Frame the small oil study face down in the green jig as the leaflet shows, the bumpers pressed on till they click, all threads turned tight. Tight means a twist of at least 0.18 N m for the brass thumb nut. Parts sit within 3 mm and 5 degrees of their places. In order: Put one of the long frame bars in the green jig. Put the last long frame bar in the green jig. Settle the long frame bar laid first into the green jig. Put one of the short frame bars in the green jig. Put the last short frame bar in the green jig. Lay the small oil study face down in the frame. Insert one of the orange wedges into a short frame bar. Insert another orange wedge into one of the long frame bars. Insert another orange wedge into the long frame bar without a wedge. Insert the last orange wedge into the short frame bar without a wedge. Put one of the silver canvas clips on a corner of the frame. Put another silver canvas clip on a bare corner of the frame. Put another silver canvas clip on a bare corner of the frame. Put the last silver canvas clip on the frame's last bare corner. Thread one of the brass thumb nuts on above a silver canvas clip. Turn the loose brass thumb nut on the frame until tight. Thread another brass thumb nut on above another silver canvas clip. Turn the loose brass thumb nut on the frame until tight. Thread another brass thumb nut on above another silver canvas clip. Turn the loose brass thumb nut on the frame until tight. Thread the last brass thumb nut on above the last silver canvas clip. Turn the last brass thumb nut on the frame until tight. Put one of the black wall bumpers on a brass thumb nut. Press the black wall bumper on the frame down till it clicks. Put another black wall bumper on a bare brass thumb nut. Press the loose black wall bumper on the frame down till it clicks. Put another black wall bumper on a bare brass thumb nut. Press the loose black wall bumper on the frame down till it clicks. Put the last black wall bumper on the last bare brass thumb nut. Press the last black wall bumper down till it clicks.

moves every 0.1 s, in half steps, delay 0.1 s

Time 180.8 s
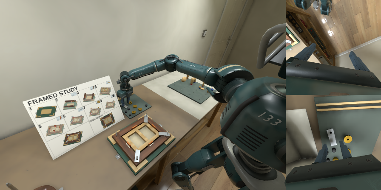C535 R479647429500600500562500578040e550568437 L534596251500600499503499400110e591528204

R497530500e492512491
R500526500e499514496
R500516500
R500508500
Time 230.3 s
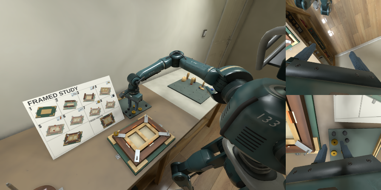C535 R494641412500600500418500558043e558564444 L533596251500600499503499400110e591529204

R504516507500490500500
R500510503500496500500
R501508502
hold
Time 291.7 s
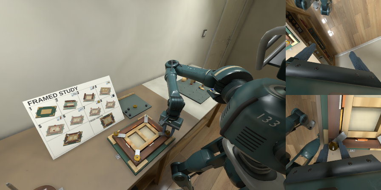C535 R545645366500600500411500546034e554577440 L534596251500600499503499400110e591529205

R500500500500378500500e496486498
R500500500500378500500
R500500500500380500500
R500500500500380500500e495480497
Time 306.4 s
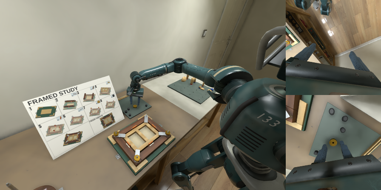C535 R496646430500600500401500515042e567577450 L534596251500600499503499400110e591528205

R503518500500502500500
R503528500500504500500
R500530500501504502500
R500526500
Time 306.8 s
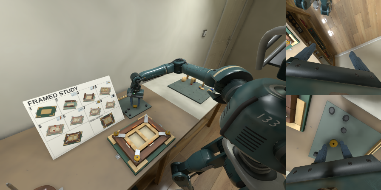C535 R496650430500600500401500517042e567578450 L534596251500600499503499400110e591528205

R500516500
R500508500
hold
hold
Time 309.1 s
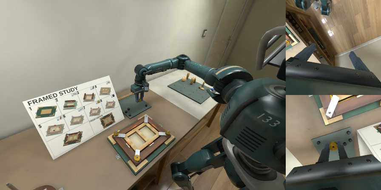C535 R505628417500600500430500429026e571571453 L534596251500600499503499400110e591528205

R525494458499414498500
R525502458500412497500
R524506460499414498500e497496500
R524512462499418498500e496496498
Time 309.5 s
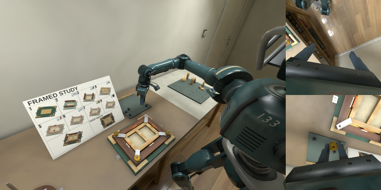C535 R510627408500600500485500401026e571571452 L534596251500600499503499400110e591528205

R522518464499426498500
R519524469500438500500
R515526477500450500500
R512526483500462500500
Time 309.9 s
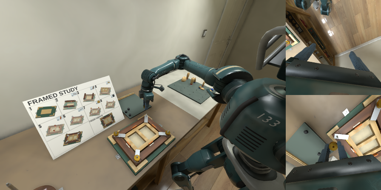C535 R514630402500600500530500405026e570571452 L534596251500600499503499400110e591528205

R508524488500474500500
R505518493500484500500
R503514497500492500500
R502510499500496500500
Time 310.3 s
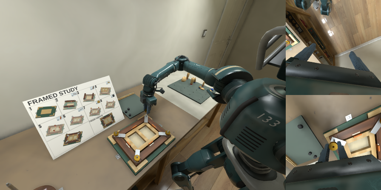C535 R516635399500600500550500414026e569573451 L534596251500600499503499400110e591528205

R502508499
hold
hold
hold
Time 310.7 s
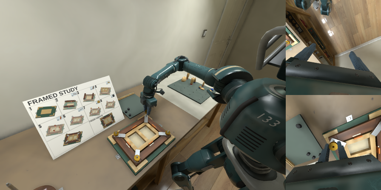C535 R516637399500600500551500414026e569573451 L534596251500600499503499400110e591528205

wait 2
R499502498
R497504497498500501500
R497506497
R499508498
R500510500
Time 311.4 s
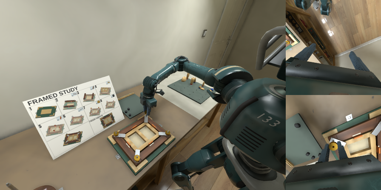C535 R516638399499600500551500414026e569574451 L534596251500600499503499400110e591528205

R500512500
R500512500
R500512500
R500512500
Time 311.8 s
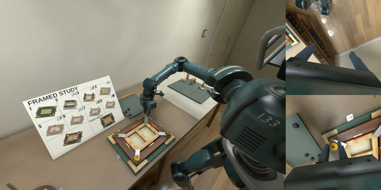C535 R516641399499600500551500414026e569575451 L534596251500600499503499400110e591528205

R500512500
R500510500
R500510500
R500508500
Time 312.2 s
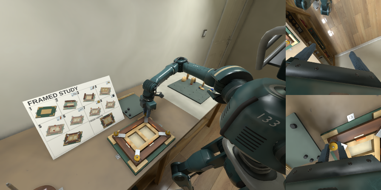C535 R516643399499600500551500414026e569575451 L534596251500600499503499400110e591528205

R500508500
hold
hold
hold
R500502500500548500500
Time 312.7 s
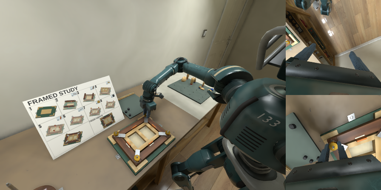C535 R516644399499600500551500414026e569576451 L534596251500600499503499400110e591528205

R500502500500598500500
R500502500500622500500e500500500
R500502500500622500500
R500502500500622500500
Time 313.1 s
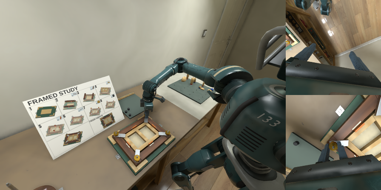C535 R516644399500600500487500401026e569576451 L534596251500600499503499400110e591528205

R500502500500622500500
R500502500500622500500e500500500
R500502500500624500500
R499502498500624500500
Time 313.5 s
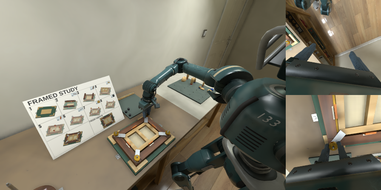C535 R516644399500600499416499446026e569576451 L534596251500600499503499400110e591528205

R499502498500622500500
R499502498500622500500
R499502498500622500500e501500502
R499502498500622500500
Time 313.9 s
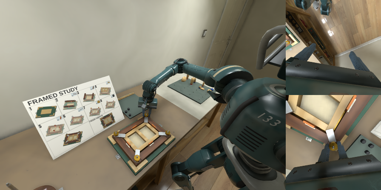C535 R516644399500600499405500530026e569577451 L534596251500600499503499400110e591528205

R500502500501624502500
R500502500501622502500
R500502500500622500500
R500502500500622500500e499502498
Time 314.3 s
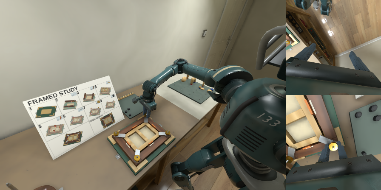C535 R516644399500600499462501593025e570578451 L534596251500600499503499400110e591528205

R500502500500624500500
R500502500500622500500
R500502500502622499500
R500502500502622499500e495500497
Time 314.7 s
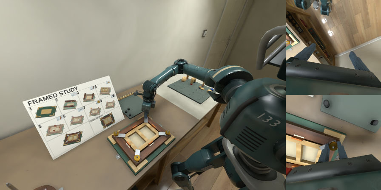C535 R516644399499600499538501592025e570579451 L534596251500600499503499400110e591528205

R500502500500622500500
R500502500500622500500
R500502500500624500500
R499502498500624500500
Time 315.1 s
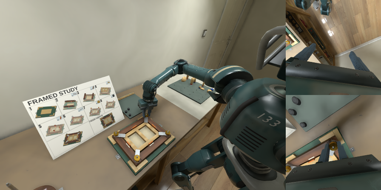C535 R516644399499600499595501530025e570579451 L534596251500600499503499400110e591528205

R499502498500616500500e495498497
R499502498500572500500
R499502498500530500500
hold
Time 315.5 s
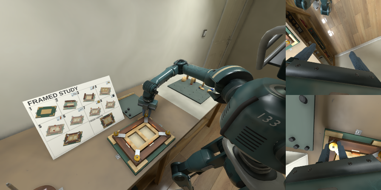C535 R516644399499600500590500457025e570579451 L534596251500600499503499400110e591528205

hold
R500500500500500500500
hold
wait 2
R499502498500450500510
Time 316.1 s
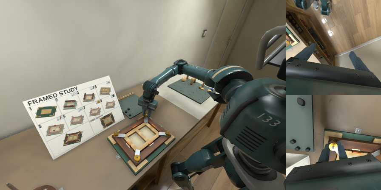C535 R516644399499600500589500454025e570579451 L534596251500600499503499400110e591528205

R499502498500400500509
R499502498500376500500
R500500500500376500500
R500500500500378500500
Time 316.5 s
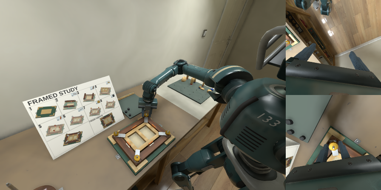C535 R515644399499600499598501521034e570579451 L534596251500600499503499400110e591528205

R500500500500378500500e497490500
R500500500500378500500
R500498500500376500500
R501500502500376500500
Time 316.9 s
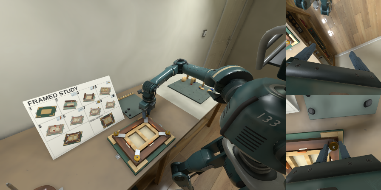C535 R515644399500600499547501588034e569578451 L534596251500600499503499400110e591528205

R500500500500376500500
R500500500500378500500
R500500500500378500500
R500500500500376500500e497490500
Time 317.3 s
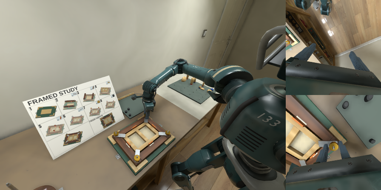C535 R516644399500600500461500592034e569578451 L534596251500600499503499400110e591528205

R500500500500376500500
R500498500500378500500
R500500500500378500500
R500500500500376500500
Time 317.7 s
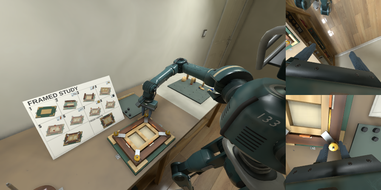C535 R516644399499600500408500539034e569577451 L534596251500600499503499400110e591528205

R500500500499376498500
R500500500499376498500
R500500500500376500500e496492498
R500500500500378500500
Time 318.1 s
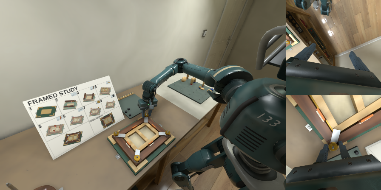C535 R516644399500600499418499443034e569576451 L534596251500600499503499400110e591528205

R500498500500376500500
R500500500500376500500
R500500500500378500500
R500500500500376500500
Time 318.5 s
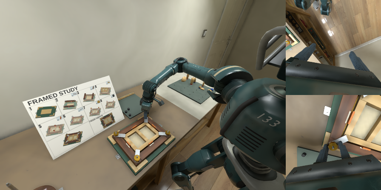C535 R516644399499600500492500400034e569576451 L534596251500600499503499400110e591528205

R500500500500386500500e501494502
R500500500500426500500
hold
hold
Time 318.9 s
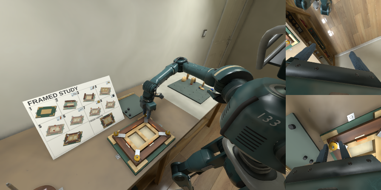C535 R516644399499600499553500415034e569575451 L534596251500600499503499400110e591528205

R500500500500500500500
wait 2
R500500500500550500481
R500500500500598500500
R500500500500622500500
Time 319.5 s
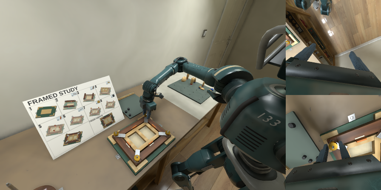C535 R515644399499600500535500406027e569576451 L534596251500600499503499400110e591528205

R502500499500624500500e501500502
R502500499500624500500
R502500499500624500500
R502500499500624500500
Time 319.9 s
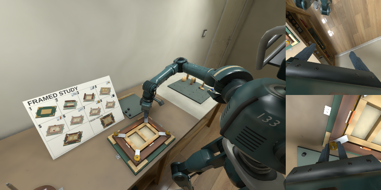C535 R515644399499600500460500409025e569576451 L534596251500600499503499400110e591528205

R500500497500622500500e501500502
R500500497500622500500
R500500497500624500500
R500500497500622500500
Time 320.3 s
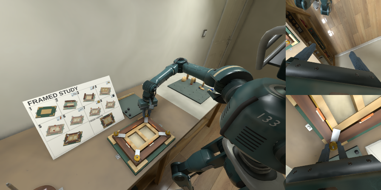C535 R516644399500600500401500484025e569577451 L534596251500600499503499400110e591528205

R500500497500624500500e500500500
R499500498500624500500
R499500498500624500500
R499500498500624500500
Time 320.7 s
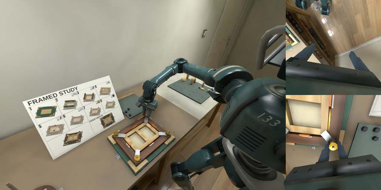C535 R516644399500600499418500558025e569577451 L534596251500600499503499400110e591528205

R499500498500622500500
R499500498500622500500e495498497
R499500498500624500500
R497500500500624500500
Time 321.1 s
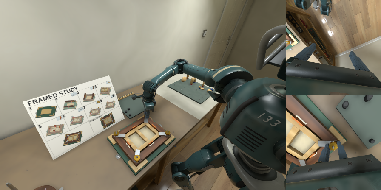C535 R516644399500600499493501600025e569578451 L534596251500600499503499400110e591528205

R497500500500624500500
R499500498500624500500
R499500498500624500500
R500500500500624500500e499500498
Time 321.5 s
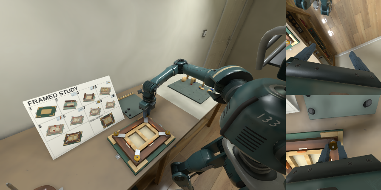C535 R516644399499600499573501568025e570579451 L534596251500600499503499400110e591528205

R500500500500624500500
R500500500500624500500
R500500500500614500500
R500500500500574500500
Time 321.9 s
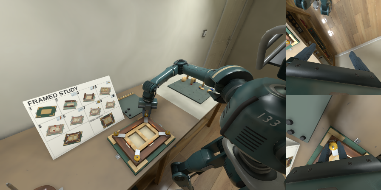C535 R515644399499600499599501487025e570579451 L533596251500600499503499400110e591528205

R500500500500530500500
hold
hold
R500500500500450500510
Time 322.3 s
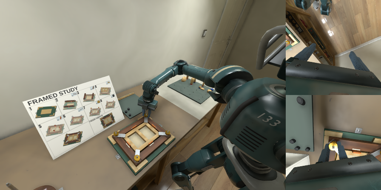C535 R515644399499600499589500455025e570580451 L534596251500600499503499400110e591528205

R500500500500400500509e497492500
R500500500500378500500
R501500502500378500500
R501500502500376500500
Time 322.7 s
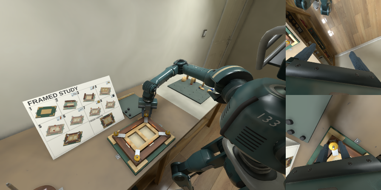C535 R515644399499600499598501520034e570579451 L534596251500600499503499400110e591528205

R500500500500376500500
R499500498500378500500e497492500
R500500500500376500500
R500500500500378500500
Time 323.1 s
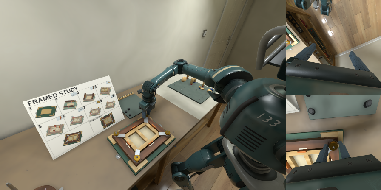C535 R515644399500600499556501583034e569578451 L534596251500600499503499400110e591528205

R500500500500374500500
R500500500500376500500
R500500500500376500500
R500500500500376500500e497492500
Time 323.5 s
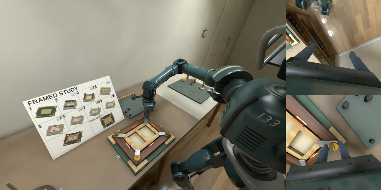C535 R515644399500600499461500592034e569578451 L534596251500600499503499400110e591528205

R500500500500376500500
R500500500500376500500
R501500502500378500500
R500500500500376500500
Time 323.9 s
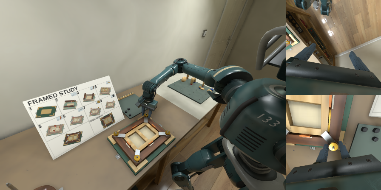C535 R516644399500600500404500528034e569577451 L534596251500600499503499400110e591528205

R500500500500376500500
R500500500499376498500e496490498
R500500500499378498500
R500500500500376500500
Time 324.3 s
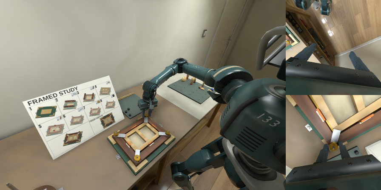C535 R516644399500600500412500453034e569576451 L533596251500600499503499400110e591528205

R502502499500378500500
R500500500500376500500
R500500500500376500500
R500500500500376500500
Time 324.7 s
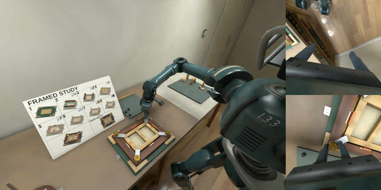C535 R516644399500600500481499402034e569576451 L534596251500600499503499400110e591528205

R500500500500386500500
R500500500500428500500e496490498
R500500500500472500500
hold
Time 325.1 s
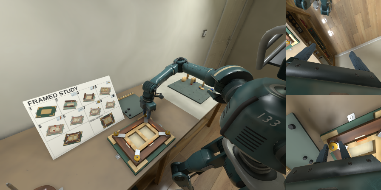C535 R516644399499600500555500416034e568575451 L534596251500600499503499400110e591528205

hold
R500500500500550500481
R500500500500598500500
R500500500500622500500
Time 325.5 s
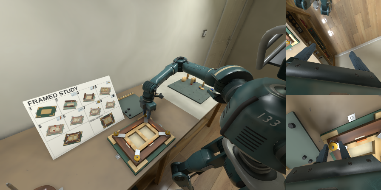C535 R515644399499600500535500406026e568575451 L534596251500600499503499400110e591528205

R502500499500622500500
R502500499500624500500
R502500499500624500500
R502500499500624500500e500502500
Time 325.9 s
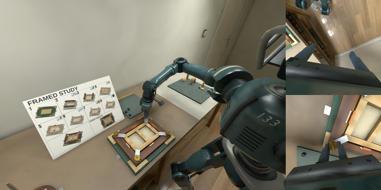C535 R515644399499600500460499408025e569576451 L533596251500600499503499400110e591528205

R502500499500624500500
R500500497500624500500
R500500497500624500500e500502500
R500500497500624500500
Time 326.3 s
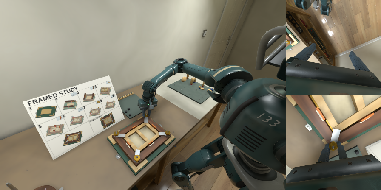C535 R516644399500600500401500485025e569577451 L534596251500600499503499400110e591528205

R500500497500622500500
R500500497500622500500
R497500497500624500500e496496498
R497500497500622500500
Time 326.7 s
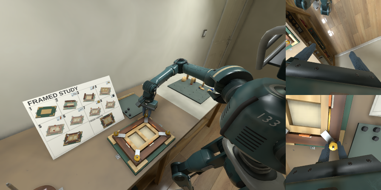C535 R516644399500600499425500566025e569577451 L534596251500600499503499400110e591528205

R497500497500624500500
R499500498500622500500
R499500498500624500500
R499500498500622500500
